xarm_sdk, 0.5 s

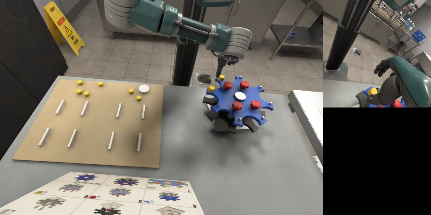R 334 -7 180, -10 8 -99, -79 60 12, 54, tips 12 7 125, 23 76 125, 7 76 125, -10 40 66, -21 39 59. Base. Camera 808 -357 611, -58 13 -81, 17 98 4
arm.set_servo_cartesian([333.5, -7.3, 180.0, 172.9, 0.2, -127.3])
arm.set_gripper_position(481)
arm.move_thumb(12.2, 6.9, 125.3)
arm.move_index(23.5, 76.0, 125.3)
arm.move_middle(6.6, 76.5, 125.0)
arm.move_ring(-9.7, 40.0, 66.1)
arm.move_little(-21.5, 39.4, 59.2)
base.move(0.0, 0.0, 0.0)

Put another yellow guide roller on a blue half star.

arm.set_servo_cartesian([310.5, -144.4, 147.0, 175.6, 0.1, -117.1])
arm.set_gripper_position(396)
arm.move_thumb(15.1, 16.9, 124.5)
arm.move_index(23.3, 75.7, 125.2)
arm.move_middle(6.5, 76.6, 125.0)
arm.move_ring(-9.7, 40.0, 66.2)
arm.move_little(-21.3, 39.4, 59.2)
base.move(0.0, -0.1, 0.0)
